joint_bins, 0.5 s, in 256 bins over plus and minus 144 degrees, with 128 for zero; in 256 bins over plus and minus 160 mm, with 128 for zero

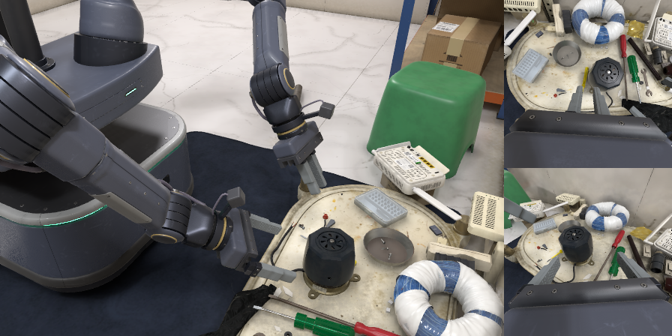R joints 20 88 13 89 144 38 -32, 570 -41 196, 70 51 -50, 59 -81 -1, 110. L joints 35 86 49 93 49 -52 74, 577 123 241, 51 -7 -86, -9 -100 3, 20. Torso joints 40. Camera 784 -571 790, -37 72 -58, 89 46 0

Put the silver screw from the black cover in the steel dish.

121 137 130 115 133 124 127 255 109 137 136 89 160 111 111 45 125
